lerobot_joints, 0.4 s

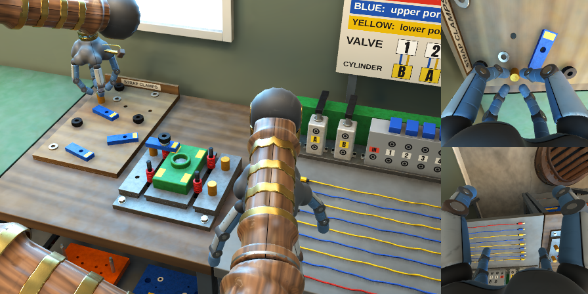R joints 46 67 -90 111 68 -98 -27, 620 -161 223, 0 0 -100, 0 100 0, 195, tips 0 -110 179, 109 0 179, 0 109 179, -109 0 179. L joints 14 69 103 82 -70 -75 -9, 435 780 72, 0 0 -100, 5 -100 0, 38, tips 0 29 179, 28 0 179, 0 -29 179, -28 0 179. Torso joints 516. Base. Camera 328 -757 952, 25 75 -61, 94 -34 -3
{"right_j1.pos": 46.4, "right_j2.pos": 66.7, "right_j3.pos": -90.2, "right_j4.pos": 110.8, "right_j5.pos": 67.9, "right_j6.pos": -97.9, "right_j7.pos": -27.1, "right_grip.pos": 100, "right_thumb_x.pos": 0.0, "right_thumb_y.pos": -109.6, "right_thumb_z.pos": 178.9, "right_index_x.pos": 109.4, "right_index_y.pos": 0.0, "right_index_z.pos": 179.0, "right_middle_x.pos": 0.0, "right_middle_y.pos": 109.4, "right_middle_z.pos": 179.0, "right_ring_x.pos": -109.4, "right_ring_y.pos": 0.0, "right_ring_z.pos": 179.0, "left_j1.pos": 14.4, "left_j2.pos": 69.1, "left_j3.pos": 102.8, "left_j4.pos": 82.3, "left_j5.pos": -70.0, "left_j6.pos": -75.4, "left_j7.pos": -8.7, "left_grip.pos": 19, "left_thumb_x.pos": 0.0, "left_thumb_y.pos": 28.7, "left_thumb_z.pos": 178.5, "left_index_x.pos": 28.3, "left_index_y.pos": -0.1, "left_index_z.pos": 178.6, "left_middle_x.pos": 0.3, "left_middle_y.pos": -28.8, "left_middle_z.pos": 178.8, "left_ring_x.pos": -28.4, "left_ring_y.pos": 0.3, "left_ring_z.pos": 178.8, "t1.pos": 515.8, "forward.pos": 0.0, "left.pos": 0.0, "turn_left.pos": 0.0}

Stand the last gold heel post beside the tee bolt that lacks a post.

{"right_j1.pos": 46.4, "right_j2.pos": 66.7, "right_j3.pos": -90.2, "right_j4.pos": 110.8, "right_j5.pos": 67.9, "right_j6.pos": -97.9, "right_j7.pos": -27.1, "right_grip.pos": 100, "right_thumb_x.pos": 0.0, "right_thumb_y.pos": -109.6, "right_thumb_z.pos": 178.9, "right_index_x.pos": 109.4, "right_index_y.pos": 0.0, "right_index_z.pos": 179.0, "right_middle_x.pos": 0.0, "right_middle_y.pos": 109.4, "right_middle_z.pos": 179.0, "right_ring_x.pos": -109.4, "right_ring_y.pos": 0.0, "right_ring_z.pos": 179.0, "left_j1.pos": 14.9, "left_j2.pos": 67.5, "left_j3.pos": 103.3, "left_j4.pos": 80.5, "left_j5.pos": -68.7, "left_j6.pos": -74.2, "left_j7.pos": -8.0, "left_grip.pos": 19, "left_thumb_x.pos": 0.0, "left_thumb_y.pos": 28.5, "left_thumb_z.pos": 178.5, "left_index_x.pos": 29.1, "left_index_y.pos": -0.3, "left_index_z.pos": 178.8, "left_middle_x.pos": 0.3, "left_middle_y.pos": -29.1, "left_middle_z.pos": 178.9, "left_ring_x.pos": -28.3, "left_ring_y.pos": 0.2, "left_ring_z.pos": 178.9, "t1.pos": 515.8, "forward.pos": 0.2, "left.pos": -0.1, "turn_left.pos": 0.0}
